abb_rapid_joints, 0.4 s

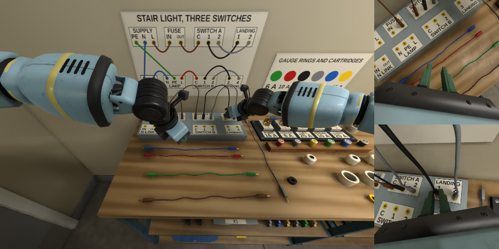R joints 127 37 -117 85 74 -34 41, 702 -202 75, 63 24 -74, 35 -94 -1, 12. L joints 139 25 -110 111 86 -57 38, 502 24 132, 34 -25 -91, -76 -64 -11, 23. Torso joints 412. Base. Head 0 42. Camera 194 0 465, 74 0 -67, 0 -100 0
T_ROB_R: MoveAbsJ [126.8,37.4,-116.6,84.9,73.6,-34.3,41.3], vmax, fine, tool0;
T_ROB_R: g_MoveTo 12.5;
T_ROB_L: MoveAbsJ [138.9,24.7,-109.6,111.4,85.8,-57.2,38.3], vmax, fine, tool0;
T_ROB_L: g_MoveTo 23.5;
Set_torso [412.2];
Set_base [0.0,0.0,0.0];
Set_head [0.1,41.9];

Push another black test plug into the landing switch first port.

T_ROB_R: MoveAbsJ [125.6,37.2,-116.6,84.5,72.3,-33.6,42.1], vmax, fine, tool0;
T_ROB_R: g_MoveTo 0.2;
T_ROB_L: MoveAbsJ [138.9,24.7,-109.6,111.3,85.8,-57.2,38.2], vmax, fine, tool0;
Set_base [0.0,0.1,0.0];
Set_head [0.0,41.9];
